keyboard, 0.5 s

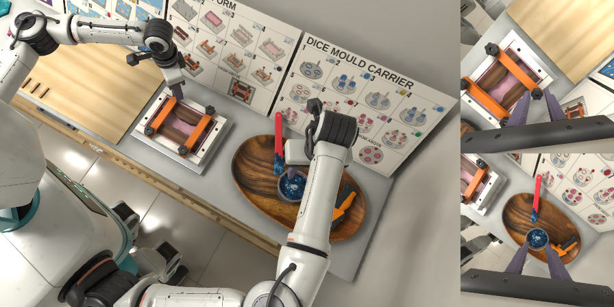R 178 751 211, 0 100 0, 100 0 -2, 45. L -170 878 517, 0 100 0, -41 0 91, 38. Base. Camera 962, 0 94 33, 100 0 0

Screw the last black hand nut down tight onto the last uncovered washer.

L> r1 q47
